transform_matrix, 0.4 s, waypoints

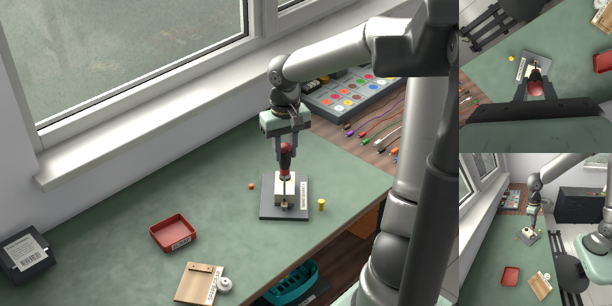R 450 -115 201, -2 1 -100, 39 92 0, 28. Base. Camera -283 645 1026, 62 -49 -61, -66 -75 -6
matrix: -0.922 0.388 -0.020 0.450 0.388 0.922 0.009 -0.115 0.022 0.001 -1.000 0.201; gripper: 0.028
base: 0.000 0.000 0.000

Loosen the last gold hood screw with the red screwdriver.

matrix: -0.306 0.952 -0.004 0.450 0.952 0.306 0.014 -0.114 0.014 0.001 -1.000 0.201; gripper: 0.019
